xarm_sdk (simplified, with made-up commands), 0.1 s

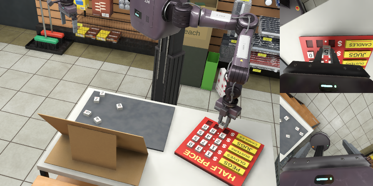R 462 -201 331, 0 0 -100, 0 -100 0, 110. L 126 622 67, 0 0 -100, -14 99 0, 25. Base. Camera 1156 1171 1084, -52 -59 -62, -77 63 5
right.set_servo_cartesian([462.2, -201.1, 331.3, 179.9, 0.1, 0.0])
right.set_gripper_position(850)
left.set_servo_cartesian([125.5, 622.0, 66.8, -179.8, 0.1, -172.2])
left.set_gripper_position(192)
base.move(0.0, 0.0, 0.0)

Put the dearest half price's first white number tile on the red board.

right.set_servo_cartesian([462.3, -201.2, 331.3, 180.0, 0.1, 0.0])
left.set_servo_cartesian([111.1, 639.4, 58.8, -179.8, 0.1, -167.2])
left.set_gripper_position(116)
